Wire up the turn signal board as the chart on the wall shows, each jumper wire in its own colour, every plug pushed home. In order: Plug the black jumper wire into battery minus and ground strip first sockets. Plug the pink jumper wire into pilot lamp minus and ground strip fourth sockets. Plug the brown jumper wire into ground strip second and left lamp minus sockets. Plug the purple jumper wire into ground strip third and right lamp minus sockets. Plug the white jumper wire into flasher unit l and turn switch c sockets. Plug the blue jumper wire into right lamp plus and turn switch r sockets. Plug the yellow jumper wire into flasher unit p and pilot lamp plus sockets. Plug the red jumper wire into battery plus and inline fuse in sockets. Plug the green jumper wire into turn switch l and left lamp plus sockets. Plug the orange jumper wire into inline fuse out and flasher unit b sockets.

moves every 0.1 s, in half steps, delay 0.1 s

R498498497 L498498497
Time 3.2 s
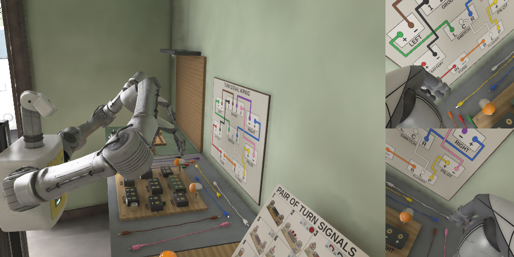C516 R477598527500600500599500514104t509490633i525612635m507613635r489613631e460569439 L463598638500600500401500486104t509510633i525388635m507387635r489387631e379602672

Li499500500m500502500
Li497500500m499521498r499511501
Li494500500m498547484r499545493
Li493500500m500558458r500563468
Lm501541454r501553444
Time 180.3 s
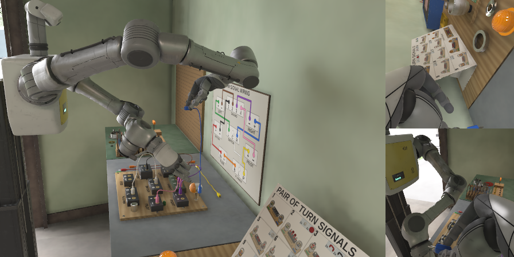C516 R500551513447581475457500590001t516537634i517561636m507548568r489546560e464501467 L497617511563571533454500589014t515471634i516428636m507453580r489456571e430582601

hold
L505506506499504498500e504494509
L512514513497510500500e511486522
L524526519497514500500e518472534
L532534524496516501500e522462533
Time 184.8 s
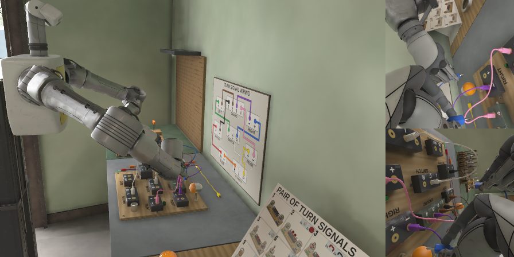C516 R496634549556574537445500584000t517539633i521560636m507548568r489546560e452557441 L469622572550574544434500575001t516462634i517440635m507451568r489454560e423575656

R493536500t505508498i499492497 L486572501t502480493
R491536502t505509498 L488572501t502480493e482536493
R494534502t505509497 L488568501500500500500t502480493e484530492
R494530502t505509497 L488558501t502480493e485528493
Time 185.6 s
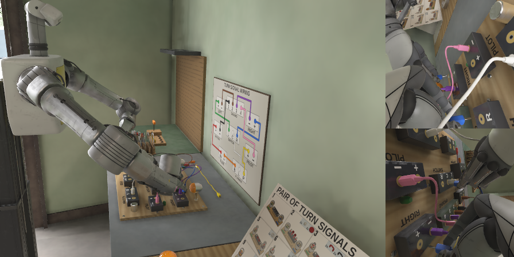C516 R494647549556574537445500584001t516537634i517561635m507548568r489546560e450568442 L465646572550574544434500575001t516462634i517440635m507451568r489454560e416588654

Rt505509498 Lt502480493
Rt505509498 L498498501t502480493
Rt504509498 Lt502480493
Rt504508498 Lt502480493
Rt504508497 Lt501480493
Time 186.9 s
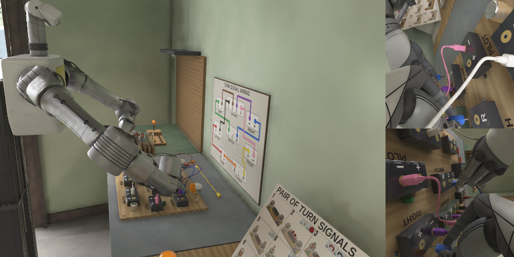C516 R495648549556574537445499584001t516538634i517561636m507548568r489546560e449569442 L465648572550574544434500575000t517461634i520439636m507451568r489454560e416588654

R496508498506500505500t504506499 L495508506496500495500t501486495
R496508498505500504500t503506499i501493498 L495508506495500496500t501486495i503515494
R499508498t503505499m500500501r500500501 L496508505t501486496i503514495
R497508500t503506498i501494498m500500502r500499501 L498508504t501486496i502514495
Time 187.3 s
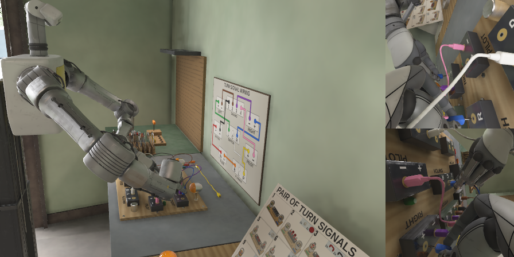C516 R494650548554574540445495584001t516537634i517561636m507548569r489546561e447573441 L465649573552574542434504575001t516462634i518439636m507451568r489454560e414590656

R498506501t503506498 L498508501t501487496i501513495
R498504501t503506498r500499501 Lt501487495
R496502501t503505499 L497502500t501487496i502515495
R494500499t503505499r500500501 Lt501487496
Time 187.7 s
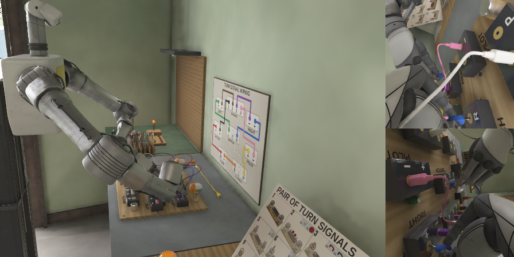C516 R494651548554574540445495584001t516537634i517561636m507548570r489545562e446574442 L465651573552574542434504575001t516462634i517439636m507451568r489454560e413591655

R492500499t503505499m500499501 L496500501t501487496
R490500497t503506498 L494500499t501487496
R490502497t503506498 L494502499t501486496
R493502498t503507498i501493498 L497504500t501486496
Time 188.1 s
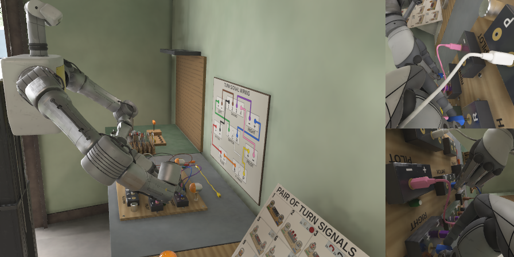C516 R493651548554574540445495584001t516537634i517561636m507547571r489545563e445575441 L464651573552574542434504575001t516463634i517440636m507451568r489454560e413591655

Rt503505499i501494498m500501499 Lt501486496
R498500501t503505499m500501500 Lt501486496
Rt503505499 Lt501486496
Rt503506499 Lt501486496
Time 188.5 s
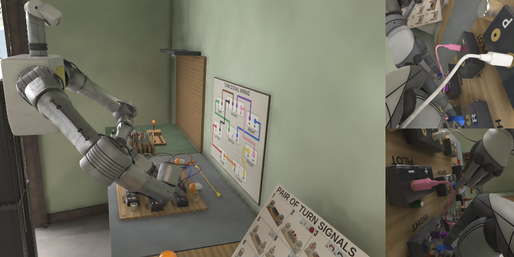C516 R493652547554574540445495584002t516537634i518561635m507548571r489545563e445575441 L465651573552574542434504575001t516463634i517440636m507451568r489454560e413591655

Rt503506498 L497500502t501486496
Rt503508498i501493498m500500499 Lt501486496
Rt503508498i501492498m500499500 Lt502482494i503518493r500500501
R498502501t504512497i502487496 L497502502t503472489i505528487m500500501
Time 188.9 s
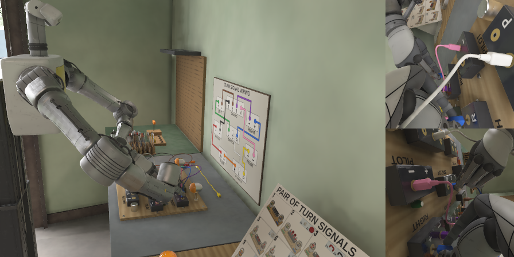C516 R493652547554574540445495584001t516538634i517562636m507548570r489545563e445575441 L464651573552574542434504575001t516463634i517440636m507451568r489454560e413591655

R498504501t504516495i503483493m500500499r500501499 L497504502t504466484i507534482
R498506501t504519493i504480491m500501498r500501498 L498506504t504466484
R498510501t504523491i504477489 L500510503t504466485m500500499
R500512503t505526490i503474488m500500498 L500512503t504467485r500500499
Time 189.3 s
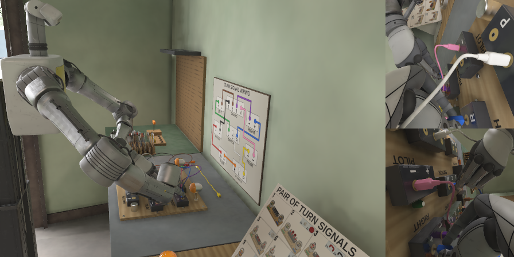C516 R493653548554574540445495583000t517539634i521560635m507548569r489546561e445576441 L464652573553574542434504575000t517461634i517440636m507451568r489454561e413592655

R501514502t505528487i502471485m500500499 L498516504t504466485i507534482
R503518500500500500500t506532485i505469483r500500499 L499518506t504466484e500500497
R504520502i505469484 L501520504t504466484i507535482
R502518503t506531486 L501518504t504466485
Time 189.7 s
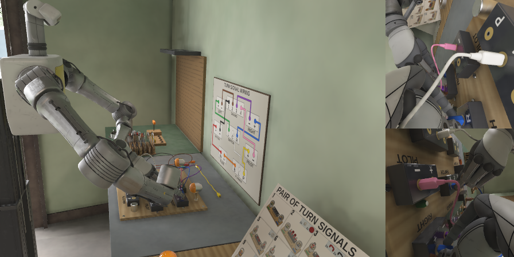C516 R493655547554574540445495583000t517539634i517560635m507548568r489546560e444578442 L464654573553574542434505575000t517462634i517440636m507451568r489454560e413592654

R502516503t506531486 L499520506t504466484
Lt504465484
Rt503531486 Lt504465484i507535481
R502516503t503531486 Lt504466484
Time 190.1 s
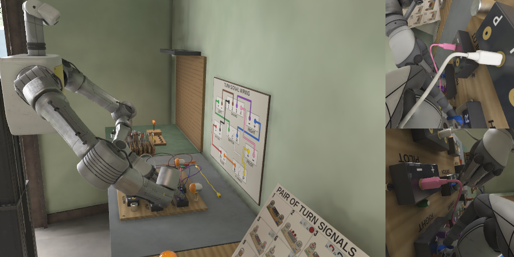C516 R493655547554574540445495583000t517539634i518560635m507548568r489546560e444578442 L464655573553574542434505575000t517461634i517440636m507451568r489454560e413592654

Rt503531486 Lt504466484
Rt502524490i504476489 Lt504466485i507535482
R502508503t501508497i502491497 L501510504t502477490i504524488m500500502r500501503
R502502503t500499500i499500500 L501504504t500497497i501501497m500501507r500501506
Ri499501500 L501502504t498512500i499485499m500503509r500504508
R501498502 Lt497514501i497483500m500500508r500503508
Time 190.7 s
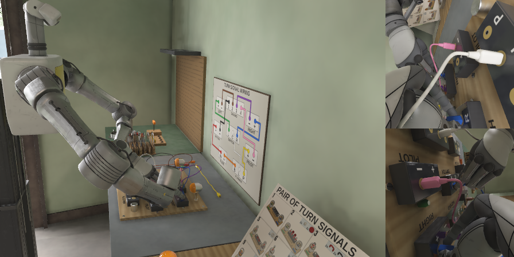C516 R493655548554574540445495583003t516537634i517562636m507548568r489546560e444578442 L465655573552574542434504575003t516464633i518437635m507453574r489456566e413592654

R493488498t500499500i500500499 L492490499t497515501i497483501r500501506
R484476492t500498500i500502500 L482478493t499506500i499494500m500500502
R474464485t499493500i499507499m500499503r500499503 L474466485t500501500m500500502
R469456481t499491500i499512499m500497505r500498506 L470456480i500502500e512494489
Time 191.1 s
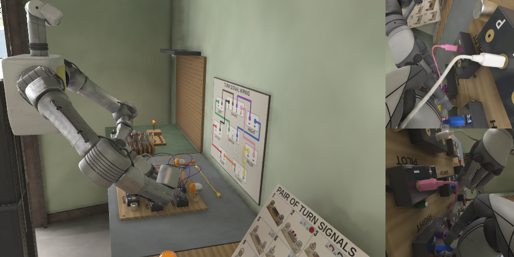C516 R491651546554574540445495584006t516534634i517565635m507548569r489546561e444574439 L462651571552574542434504575023t514477634i516422635m507453579r489457572e413592654

R467452479t498490500i499512500m500499508r500497507 L469450475t500499500e517492485
R469452478t499494500m500500505r500498507 L471452477
R474462482m499501506r500499505 L474462482
R482474489 L482474489
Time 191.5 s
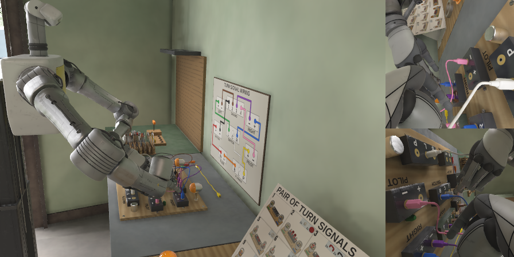C516 R485642541554574540445495584021t514525634i516577635m507547577r489543569e441566432 L457642567552574542434504575021t514476634i516423636m507453579r489457572e415591651

R489486495 L489486495
Rm500500502r500500501
Ri500499500
hold
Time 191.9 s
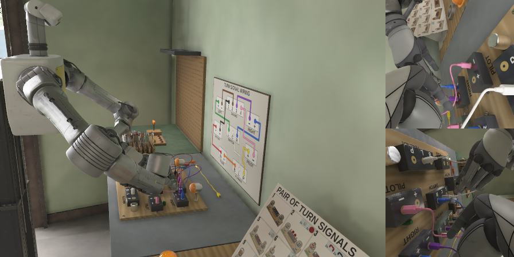C516 R484641541554574540445495583021t514525634i516577635m507547580r489543571e441564431 L456640566552574542434504575021t514476634i516423636m507453579r489457572e415592651

R497500502
hold
hold
R497500502
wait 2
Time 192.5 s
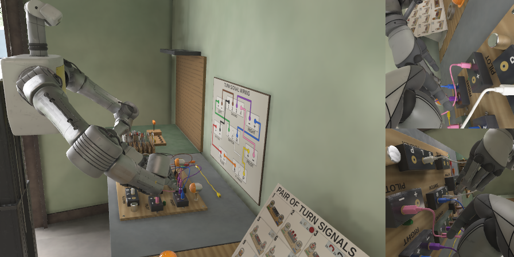C516 R484641541554574540445495583021t514525634i517577635m507547580r489543571e441565431 L456641566552574542434504575021t514476634i516423636m507453579r489457572e415592651

hold
R500492500500496500500 L497488500498498501500
R503486498500490500500 L498474501496494505500
R506476495499484498500 L498456501492490509500e510486503
R508468494500478497500 L501440502487486512500e514480505
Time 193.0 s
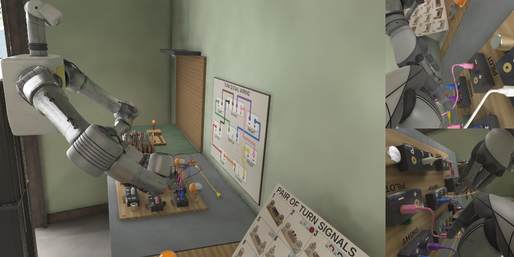C516 R485639540552574542441495581021t514525634i517577635m507547580r489543571e442563431 L456637566549576542432504573021t514476634i516423636m507453579r489457572e416590651

R511460492500472497500 L507426502482482516500e514478505
R515456489500468497500 L512422506480480520500e512480506
R516456488499468498500 L527432510477478519500e510480510
R517462490499470498500 L542450514474476519500
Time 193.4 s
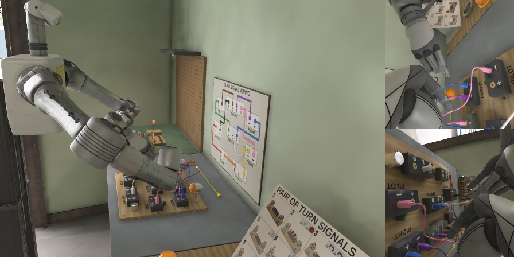C516 R487631539544573553426496567021t514525634i517577635m507547580r489543571e445557432 L457623566534587536423504563021t514476634i516423636m507453579r489457572e419586652

R519470489499474498500 L561472519473476517500
R519476489500478500500 L575492524473476517500
R519480489500480500500 L586506526473476515500
R519482489500480497500 L593514529472476513500e494498509
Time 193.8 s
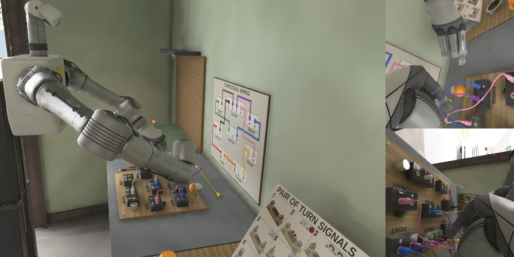C516 R491626536534573560415496553021t514525634i517577635m507547580r489543571e448554434 L470619569516596523412503548021t514476634i516423636m507453579r489457572e418585655

R519484489500480497500 L596518529471478511500e496500505
R519484489499482498500 L596518529470478510500e497504500
R519484489499482498500 L594518530469476508500e500508493
R519484489500482500500 L594518530469476508500
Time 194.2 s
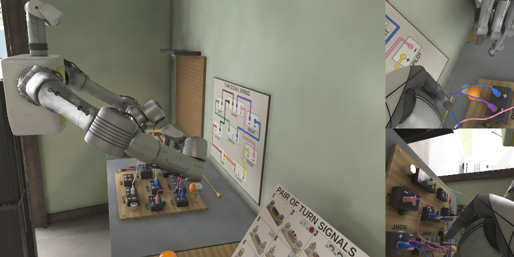C516 R495622533526572564409498540021t514525634i517577635m507547580r489543571e451553438 L490623574503600505405502532021t514476634i516423636m507453579r489457572e418585655

R519484489500482500500 L592520531469476505500
R519484489499482498500 L592520531471476504500
R519484489500482497500 L591522530470476502500
R519484489502480499500 L591522530468476501500
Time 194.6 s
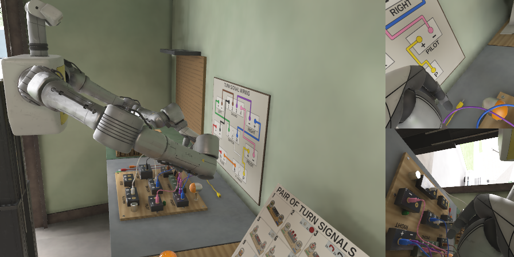C516 R499619531518572567404498528021t514525634i517577635m507547580r489543571e455552442 L510627579498598483401501515021t514476634i516423636m507453579r489457572e419587650

R519484489500480500500 L585528527469476498500
R519482489499482498500 L576532526469474498500t500498500i500502500
R518480491499480498500 L558546522469474498500t501495500i500505500e506516458
R517478490500480497500 L541560519470476497500i500506500
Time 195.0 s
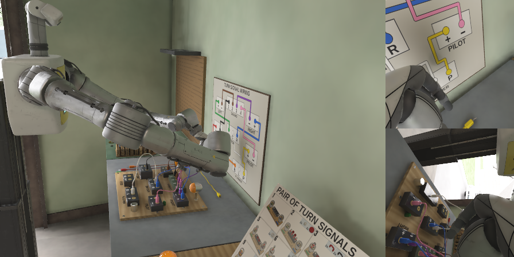C516 R504616528509571570401499514021t514525634i517577635m507547580r489543571e459551448 L528633583501592460400500498020t514475634i516424636m507453579r489457572e421589642

R517478490500478497500 L523576515471476494500t501496500i500506500
R517478490500480500500 L509584508471476494500t500499500i500502500
R515478494500482500500 L498580504475478493500t501494499i501507499r500500499
R511482495499484498500 L494568502481482494500t500499500i500501500r500500499
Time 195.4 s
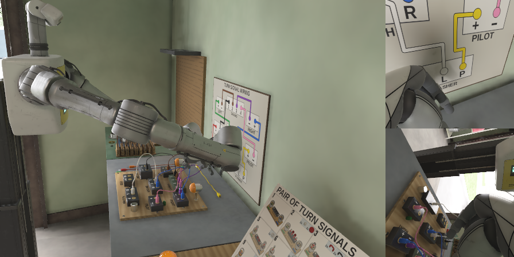C516 R507612526499571571400499499021t514525634i517577635m507547580r489543571e463550454 L533648585511581442402500481013t515470634i516430636m507453580r489457572e417598635

R508486497499488498500 L491552502486488495500t500499500i500502500
R503490498500492500500 L493534500490492497500i500498500r500500501
L496516501i500499500r500500501
L496504501499498498500
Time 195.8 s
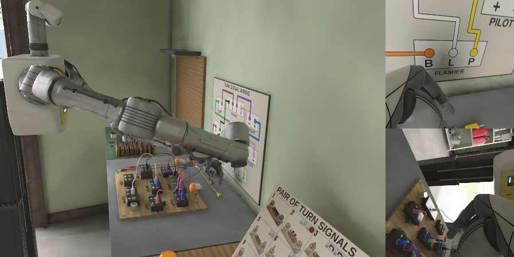C516 R509610524493570571400500491021t514525634i517577635m507547580r489543571e465550458 L533657585517575436404500473010t515468634i517432635m507452580r489457571e415602630

hold
hold
L496498501
hold
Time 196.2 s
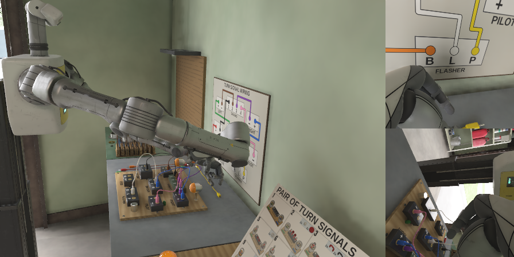C516 R509610525494571571400500491021t514525634i517577635m507547580r489543571e465550458 L533658585518575436404500473010t515468634i517431635m507452580r489457572e414602630

R497496502
hold
R496496501
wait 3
L498502491
L501508482
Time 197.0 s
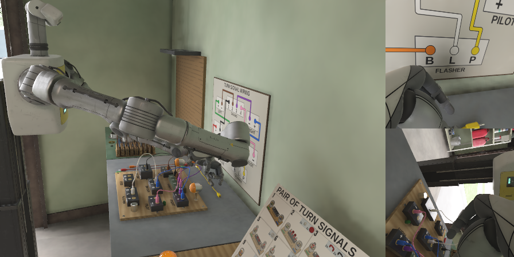C516 R509609525494571571400500491021t514525634i517577635m507547580r489543571e465550458 L533658584518575436404500473010t515468634i517431635m507452580r489457572e415602630

L504514468
L506518461
L505520466500498500500
L503520478t500499500i500501500
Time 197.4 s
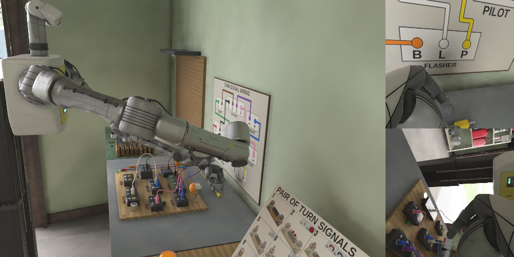C516 R509610524494571571400500491021t514525634i517577635m507547580r489543571e465550458 L535662577518575436404500473010t515468634i517431635m507452580r489457572e418600621

L499516488t501496500i500505500
L496508495
Lt500496500i500505500
Lt501496500i501505500
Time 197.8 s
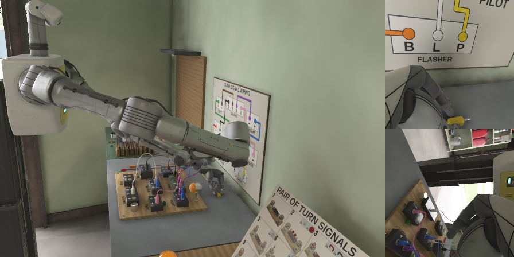C516 R509609525494571571400500491021t514525634i517577635m507547580r489543571e465550458 L536665576519574436404500472004t516465634i517436636m507452580r489457572e419599617

Li501505500
L494498499t500498500i500502500
Lt501494498i501507497r500500499
Lt501486495i502514494m500500497r500500497
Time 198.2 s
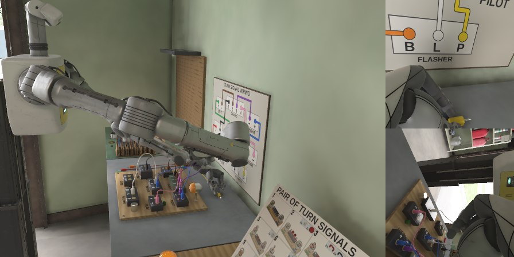C516 R509609524494570571400500491021t514525634i517577635m507547580r489543571e465550458 L536665576519575436404500472002t516464634i517439636m507452580r489457572e420598617

L494496499t502480493i504519492
L493490500t502480493i503518493m500500497r500500497
L492478503t501484495i502515494m500500497r500500497
L492462509t501491497i500510496m500500497r500500497
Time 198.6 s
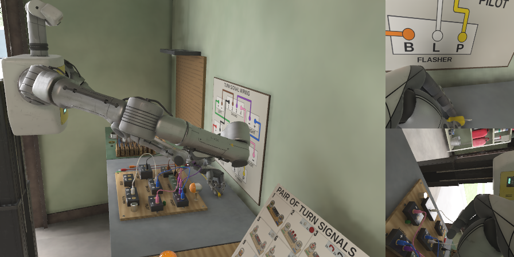C516 R509610524493570571400500491021t514525634i517577635m507547580r489543571e465550458 L536664576519575436404500472000t516462634i517440635m507452576r489457568e419600618

L489450513500502500500t500492498i501508498m500500497r500500497
L487438522503506500500t501491497i501509497m500500497r500499497e497494557
R494498499i500499500 L484428532506512501500t501489496i502511496m500500497r500499497
R496500498t501504500i500496500 L479424545508518501500t501487496i502513495m500500497r500499497
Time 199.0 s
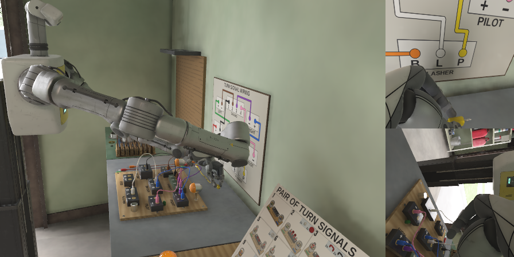C516 R509610524493570571400500491021t514525634i517577635m507547580r489543571e465550457 L534652580516576437403500476001t516463634i517440635m507452572r489456564e416600630

R495502496 L474426556511524502500t502485495i503514494m500500497
R493502498i500496500 L470428564516530501500t502483494i503516493m500500497r500499498
R492502496t500501500 L468428571518534501500t502481493i503518492m500499497
R494502495t500507499i500492498m500500498r500501498 L466428575520536503500t502481493i502517493r500499499
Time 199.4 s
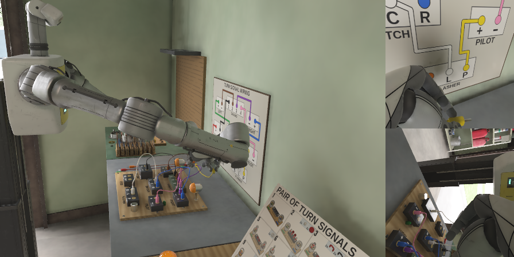C516 R509610524493570571400500491015t515528634i517573635m507547580r489543571e464550457 L528638593505583444400502494000t516463634i517440635m507452568r489455561e416591650

R494502495t500501501i499499500m500501500r500501500 L466428575520538503500t502481493r500499499
R492502496t500503499i500496499 L466428575520538500500t502481494
R491502494t500498501i500503501r500500501 L466428575519536499500t502481494i503518493
R491502494m500500501 L464428576519536496500t502481494
